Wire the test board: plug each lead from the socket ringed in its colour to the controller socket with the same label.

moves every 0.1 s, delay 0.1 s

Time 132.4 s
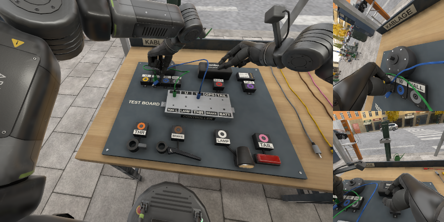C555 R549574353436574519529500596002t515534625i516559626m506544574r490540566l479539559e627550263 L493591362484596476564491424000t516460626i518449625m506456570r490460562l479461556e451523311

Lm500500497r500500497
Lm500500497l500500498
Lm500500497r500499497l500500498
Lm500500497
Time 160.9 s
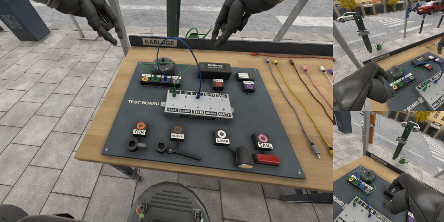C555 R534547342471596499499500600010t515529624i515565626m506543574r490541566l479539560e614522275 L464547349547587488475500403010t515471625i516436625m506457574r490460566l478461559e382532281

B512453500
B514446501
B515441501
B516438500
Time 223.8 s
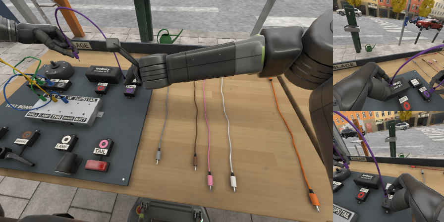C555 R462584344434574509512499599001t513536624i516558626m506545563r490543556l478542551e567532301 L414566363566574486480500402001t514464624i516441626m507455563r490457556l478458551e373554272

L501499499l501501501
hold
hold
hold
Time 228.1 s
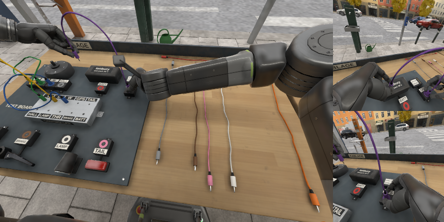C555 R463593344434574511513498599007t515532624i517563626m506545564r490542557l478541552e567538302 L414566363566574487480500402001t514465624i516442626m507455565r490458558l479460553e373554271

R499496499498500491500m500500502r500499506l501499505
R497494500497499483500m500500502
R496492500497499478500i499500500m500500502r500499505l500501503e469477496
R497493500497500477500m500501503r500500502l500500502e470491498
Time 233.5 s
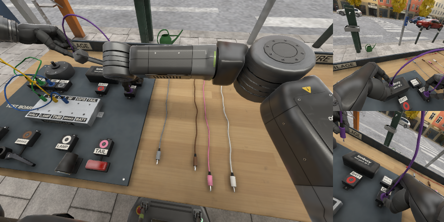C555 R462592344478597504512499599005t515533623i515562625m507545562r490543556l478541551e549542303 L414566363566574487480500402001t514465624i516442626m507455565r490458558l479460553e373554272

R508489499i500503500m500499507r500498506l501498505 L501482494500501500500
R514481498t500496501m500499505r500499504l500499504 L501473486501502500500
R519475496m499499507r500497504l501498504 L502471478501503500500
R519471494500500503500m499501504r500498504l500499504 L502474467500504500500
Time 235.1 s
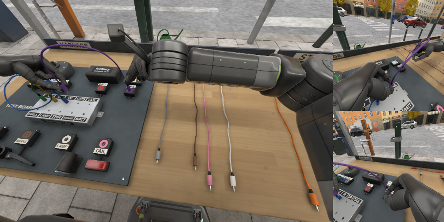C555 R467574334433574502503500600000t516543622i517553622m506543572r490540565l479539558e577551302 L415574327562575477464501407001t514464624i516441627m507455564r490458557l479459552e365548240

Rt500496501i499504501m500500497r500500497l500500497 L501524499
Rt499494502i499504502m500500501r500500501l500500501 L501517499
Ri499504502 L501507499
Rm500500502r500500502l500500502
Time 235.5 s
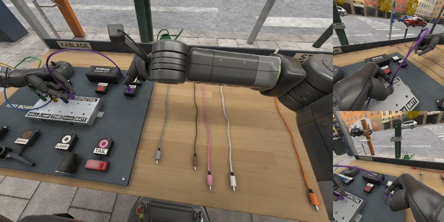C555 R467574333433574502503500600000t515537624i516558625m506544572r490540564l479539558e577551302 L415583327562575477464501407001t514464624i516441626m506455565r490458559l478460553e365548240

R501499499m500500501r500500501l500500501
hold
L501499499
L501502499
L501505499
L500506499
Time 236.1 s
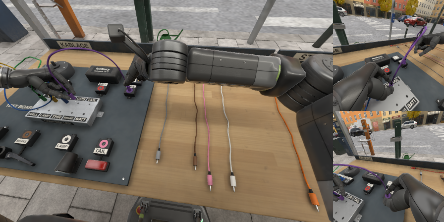C555 R467574334433574502503500600003t515534625i516559625m506544574r490540566l478539560e577551302 L415584327562575477464501407001t514464624i516441626m506455565r490458559l478460553e365548240

L501506499t501494498i501510497m500501501
L501506499
L501506499
hold
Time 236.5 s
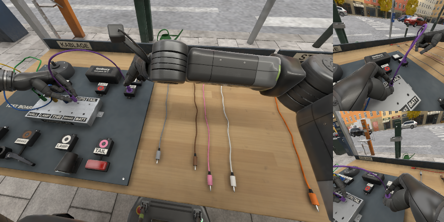C555 R467574334433574502503500600003t515534625i516559625m506544574r490540566l478539560e577551302 L415587327562575477464501407001t514465624i516442626m506456566r490458559l478460553e365548240

hold
L501500499t501491498i501510497
Lt502490497i502511496m500499499r500499499l500499499
Lt501489497i502512496m500499498r500499498
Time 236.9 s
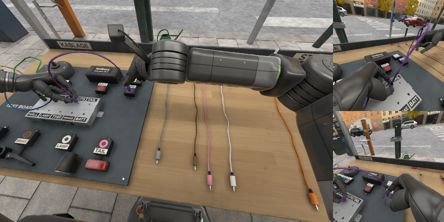C555 R467574334433574502503500600003t515534625i516559625m506544574r490540566l478539560e577551302 L415587328562575477464501407001t514466624i516443626m506456566r490458559l478460553e365548240

Lt501487496i502513495l500499498
L501500499500501500500t502481494i503518493
L501502500499502500500t502478492i504521491m500500499
L501503501498502500500r500500499
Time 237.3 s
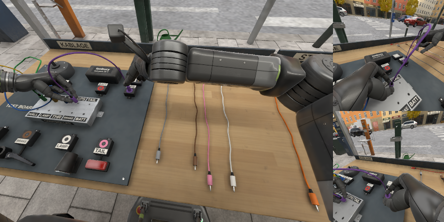C555 R467574334433574502503500600003t515534625i516559625m506544574r490540566l478539560e577551302 L415587328562575477463501407001t515466625i516444626m506455564r490457557l478458551e365548240

L501504500m500500499
L501505499
L501505499
L501504499
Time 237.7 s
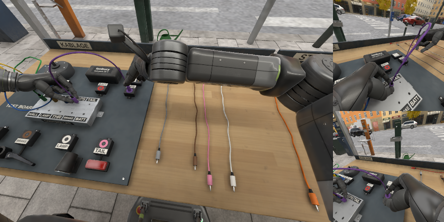C555 R467574334433574502503500600003t515534625i516559625m506544574r490540566l478539560e577551302 L415589328562574474462500408001t515465624i516444626m506455563r490457556l478458551e365549242

hold
hold
hold
L501503498
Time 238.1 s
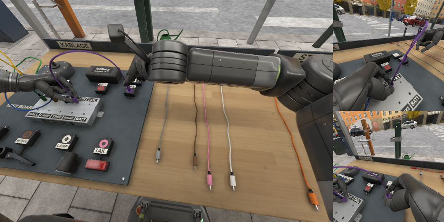C555 R467574334433574502503500600003t515534625i516559625m506544574r490540566l478539560e577551302 L415589328562574474462500408001t516465624i516444626m506455563r490457556l478458551e365549242

hold
hold
hold
hold
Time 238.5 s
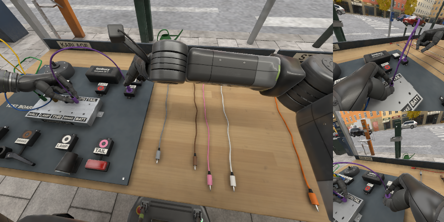C555 R467574334433574502503500600003t515534625i516559625m506544574r490540566l478539560e577551302 L414589328562574474462500408001t516465624i516444626m506455563r490457556l478458551e365549242

Lt500482494i503518493
Lt500492498i501508498
Lt500501500i500499500
Lt500501500
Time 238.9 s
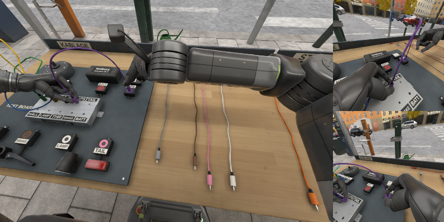C555 R467574334433574502503500600003t515534625i516559625m506544574r490540566l478539560e577551302 L414589328562574474462500408001t516465625i516443626m506455563r490457556l478458551e365549242

Lt500502500i500499500
Lt500502500i500498500
Lt500504500i499495500m500500501
Li499494499m500501505r500501504l500500503
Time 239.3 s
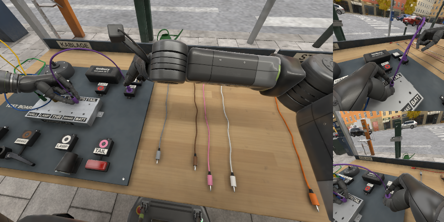C555 R467574334433574502503500600003t515534625i516559625m506544574r490540566l478539560e577551302 L415590328562574474462500408005t516468625i516441626m506455563r490457556l478458551e365549242

L501499499t499501499i499496499m500501504l500501504
Lt500499500i500499500m500503505r500503504l501503504
Lt499500500i500499500m500502504r500501505l501502504
L502497498503500507500t500501500i500499500m500501504r500501505l500500503
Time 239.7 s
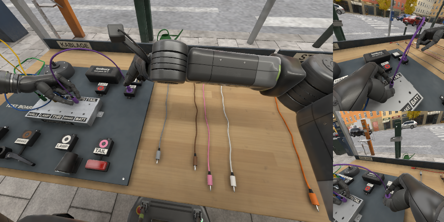C555 R467574334433574502503500600003t515534625i516559625m506544574r490540566l478539560e577551302 L415590328562574474462499408008t515470624i515436625m506457568r490459560l478460555e365549242

L504494497507499515500r500499503l500499503
L506492496509499520500m500500502r500500502l501500502
L506492496510500522500m500499502l501500501e499499491
L506493497510500522500r500500501
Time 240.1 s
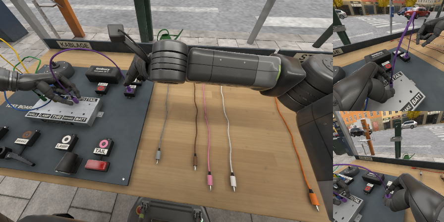C555 R467574334433574502503500600003t515534625i516559625m506544574r490540566l478539560e577551302 L415589327548585480463500407009t515471624i515435625m506458572r490459565l478460559e365547239

L505493497509500521500l500500501
L504496497506500515500m500499501
hold
L501499499
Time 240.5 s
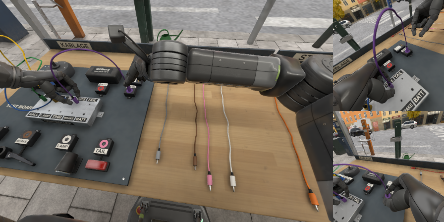C555 R467574334433574502503500600003t515534625i516559625m506544574r490540566l478539560e577551302 L416588327522597491462500407010t515471624i515435625m506457573r490460566l479460560e365547238

hold
hold
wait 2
L500499499t500498500i500503500
Lt500495500i500505500
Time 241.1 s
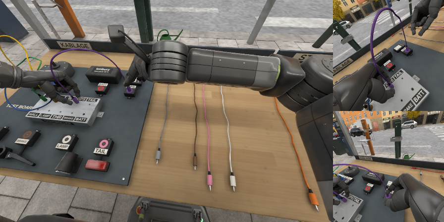C555 R467574334433574502503500600003t515534625i516559625m506544574r490540566l478539560e577551302 L416588327521597491462500407010t515471624i515435625m506457574r490460566l479461560e365547238

L500498499i500505500
L501498499t500496500i501505500
L501499499t500496500i501506500
Lt500496500i500501500
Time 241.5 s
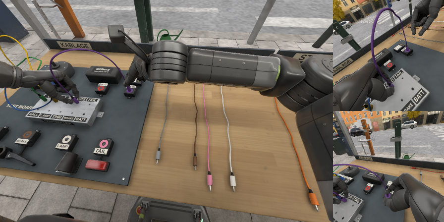C555 R467574334433574502503500600003t515534625i516559625m506544574r490540566l478539560e577551302 L416588327521597491462500407003t515466624i515440626m506457574r490460566l479461560e365547238

L501500499501500501500t500493498i501508497l500500499
L502500499501500502500t502479491i504522490m500500497r500500498l500500498
L502501498501500502500t504467483i507534481r500500497l501500497
L501502498t505464481i507535479m500500497
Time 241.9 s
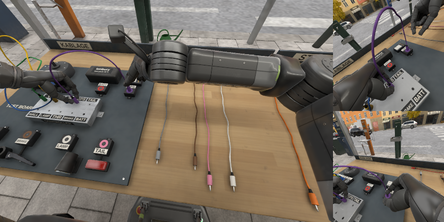C555 R467574334433574502503500600003t515534625i516559625m506544574r490540566l478539560e577551302 L416588327520598492463500407000t515465624i516442625m506456573r490460565l478460559e365547238

L500503498i507536479m500500497r500500497l501499497
L499506498m500500497r500500497
L499509498m500500497l500500498
L499511498m500500497r500500497l500500498
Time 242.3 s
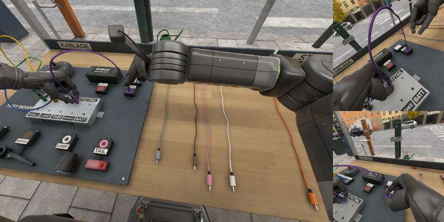C555 R467574334433574502503500600003t515534625i516559625m506544574r490540566l478539560e577551302 L416589327520598493463501407000t515463623i516442625m506456569r490460561l479460555e364547238

L499513498
Lm500500497r499499497l500499498
hold
Lm500500497l500499498
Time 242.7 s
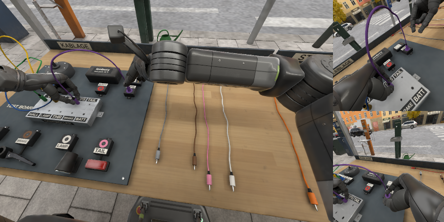C555 R467574334433574502503500600003t515534625i516559625m506544574r490540566l478539560e576551302 L415590327520598494462502407000t516463623i516442625m507456566r490459558l479459553e364547237

hold
Lm500499498r500499499
L500506498
L500502499500500500500
L501500499r500499499
L501499499
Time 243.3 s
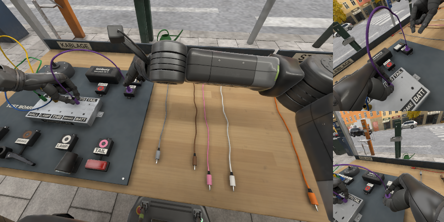C555 R467574334433574502503500600003t515534625i516559625m506544574r490540566l478539560e576551302 L416590327520598494462502407000t516463623i516442625m507455563r490458557l478458551e364547237

L501499499
L501498499
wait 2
Lt502481493i503520492
Lt500499500i500501500
Lt500501500i500499500
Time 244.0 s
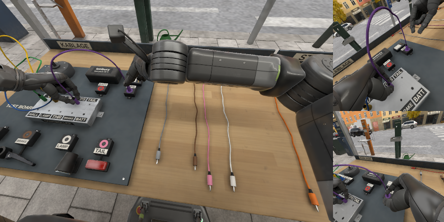C555 R467574334433574502503500600003t515534625i516559625m506544574r490540566l478539560e577551302 L416589327520598494462502407000t515463624i516442625m507455563r490458556l478458551e365547237

Lt500501500i500499500
Lt500501499i500499499
Lt500502499i500498499
Lt501503499i500498499
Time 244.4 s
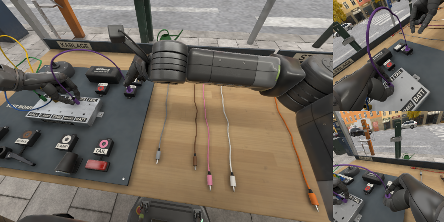C555 R467574334433574502503500600003t515534625i516559625m506544574r490540566l478539560e577551302 L416589327520598494462502407004t515466624i516439625m507455563r490458556l478458551e365547237

Li500498500
R506495498500500499500t500495500i499505500 L499495500t500504501i499497501m500501504r500500503l500501501
R515487497500500498500 L495489501r500501504l500502505
R526478496500501496500e517480494 L490481503m500501508r500503504l500501504
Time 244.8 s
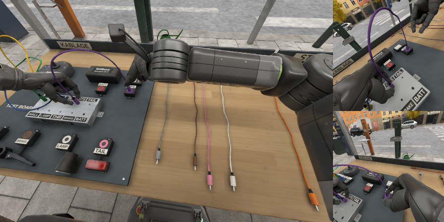C555 R468573333434575502503500600006t515532625i515561625m506544574r490540566l478539560e578550302 L415589327520598494462502407009t515469623i515436626m507456565r490458557l478459552e365547237

R534472495500501495500e523474491 L486475505r500502505l500501503
R538468494500501494500i500501500 L484470506m500500503r500500504l500500502
R541465494500501494500i500501500 L484464506m500500502r500500504
R544462494500501493500 L485458505m499500502l501500502
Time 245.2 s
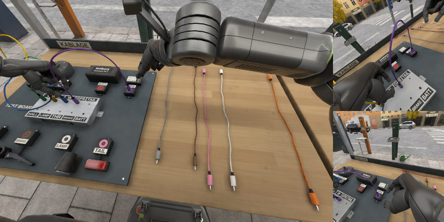C555 R482561332439579503505500600010t515529625i515564625m506544574r490540566l478539560e587541298 L409578329520598494462502407010t515471624i515435626m507457571r490460563l478460556e365547238

R544463493499501493500 L489455504r500500502
R543465493499501493500e524478481 L494453502m500500502l500500502
R540467494499501494500e522480481 L500451501m500500502r500500501l500500502
R536470495500501495500e518484483 L507454499500499500500
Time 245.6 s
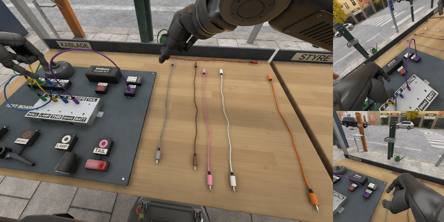C555 R500547330447585504506500600010t515529625i515564625m506544574r490540566l478539560e598532291 L405560331520598494462502407010t515471624i515435626m506457573r490460565l478460558e365549245

R531474495500501495500e515486486 L516459499500498499500
R522482496 L527466500499497499500
R510492498 L538475501498496498500
L547481501498495497500
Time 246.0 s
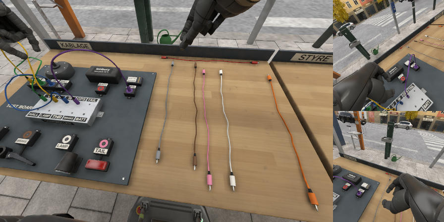C555 R511539329452587504508500600010t515529625i515564625m506544574r490540566l478539560e604527285 L412544332522597494465502406010t515471624i515435626m506457574r490460566l478460559e367549258

R501499499 L550486501498494497500
L548489500498494497500
L542492499499495497500e511493522
L529495499499497498500
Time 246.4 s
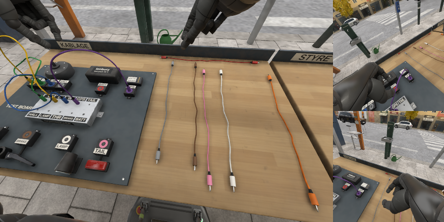C555 R511539328452587504507500600010t515529625i515564625m506544574r490540566l478539560e605527284 L432539332526596493473500404010t515471624i515435626m506457574r490460566l478460559e372548271

L514496499
L503498499
R500499499
hold
